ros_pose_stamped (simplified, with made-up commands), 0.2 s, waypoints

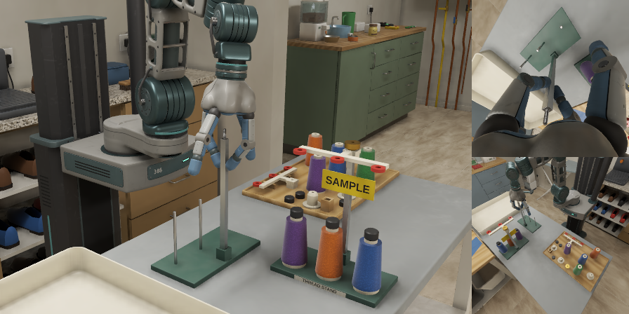R 518 -188 1034, 2 -14 -99, 100 4 1, 6, tips 0 -11 157, 97 0 155, 0 14 157, -98 0 156. Base. Camera 1130 -1015 1398, -55 77 -33, 81 58 1
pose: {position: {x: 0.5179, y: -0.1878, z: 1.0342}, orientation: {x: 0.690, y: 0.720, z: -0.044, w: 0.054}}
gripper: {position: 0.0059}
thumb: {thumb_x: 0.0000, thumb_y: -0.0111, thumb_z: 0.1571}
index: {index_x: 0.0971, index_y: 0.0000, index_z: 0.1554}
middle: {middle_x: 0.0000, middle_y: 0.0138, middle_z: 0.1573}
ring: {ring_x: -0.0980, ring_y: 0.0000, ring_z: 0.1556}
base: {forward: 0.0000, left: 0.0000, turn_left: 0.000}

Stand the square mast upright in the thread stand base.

pose: {position: {x: 0.5180, y: -0.1877, z: 1.0321}, orientation: {x: 0.690, y: 0.720, z: -0.044, w: 0.054}}
gripper: {position: 0.0000}
thumb: {thumb_x: 0.0000, thumb_y: 0.0033, thumb_z: 0.1483}
index: {index_x: 0.0971, index_y: 0.0000, index_z: 0.1553}
middle: {middle_x: 0.0000, middle_y: -0.0111, middle_z: 0.1414}
ring: {ring_x: -0.0976, ring_y: 0.0000, ring_z: 0.1558}
